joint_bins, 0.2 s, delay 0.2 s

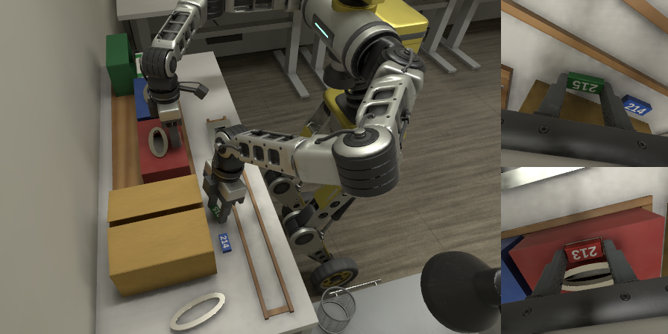R joints 94 1 -98 63 98 -85 -118, 503 33 95, -1 0 -100, 2 100 0, 50. L joints 102 52 -123 114 72 -63 -98, 442 240 17, 24 6 -97, -26 97 0, 43. Torso joints 375. Base. Camera 505 737 711, -19 -65 -74, -96 28 0

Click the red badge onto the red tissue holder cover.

132 129 131 130 130 123 129 115 128 128 128 128 128 128 128 76 128 128 128 128
